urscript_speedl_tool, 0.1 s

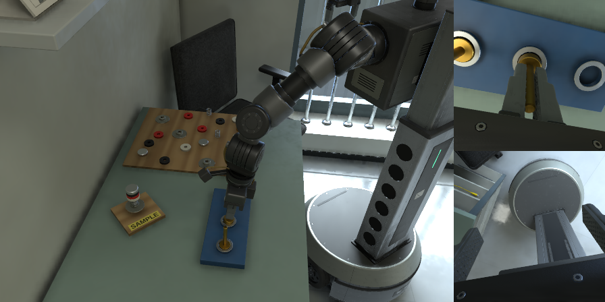R 420 541 1391, 0 100 0, 85 0 53, 110. L 28 773 688, -13 99 2, 12 0 99, 9. Base. Camera 1616, 2 64 77, 100 -2 0

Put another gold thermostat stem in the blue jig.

speedl(in_tool([0.000, 0.000, 0.000, 0.00, 0.00, 0.00]), a=5) # right
rq_move(0) # right
speedl(in_tool([0.015, 0.000, 0.017, -0.03, -0.40, 0.00]), a=5) # left
rq_move(255) # left
set_base([0.000, 0.000, 0.00])
